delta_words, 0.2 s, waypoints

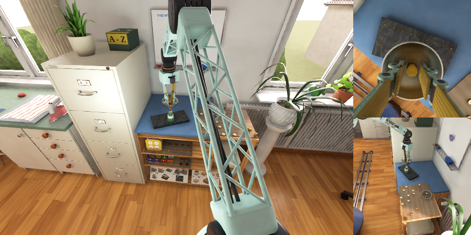R -51 605 978, 0 100 0, 87 0 49, 34. Base. Camera 817, 0 62 79, 100 0 0

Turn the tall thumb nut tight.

R right 0 ccw 8 B500500500
